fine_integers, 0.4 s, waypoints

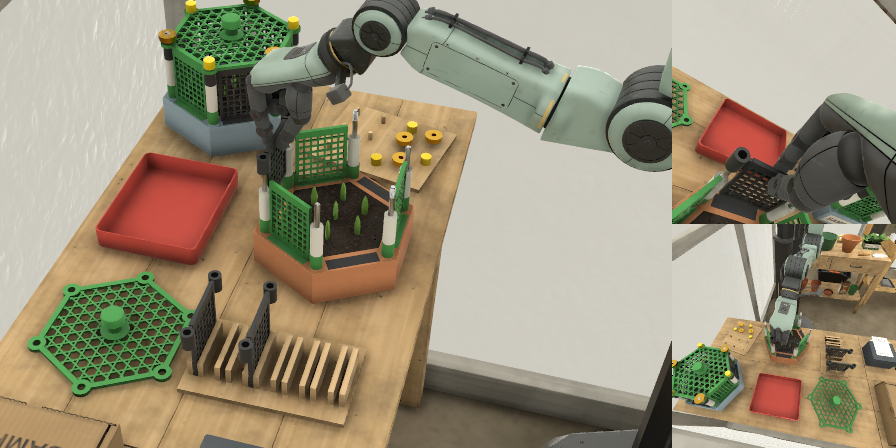R 418 -530 192, 5 -10 -99, 49 -87 11, 0, tips 20 47 149, 23 66 151, 8 54 76, -14 51 67. Camera 1018 432 1038, -44 -60 -67, -82 57 3
41834,-52993,19201,29368,7690,348,0,2005,4692,14858,2280,6587,15085,794,5433,7587,-1366,5139,6715

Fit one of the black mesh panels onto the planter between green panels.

41832,-53040,16647,29368,7690,349,0,2350,6291,14277,2505,4884,14451,796,5350,7651,-1361,5056,6770
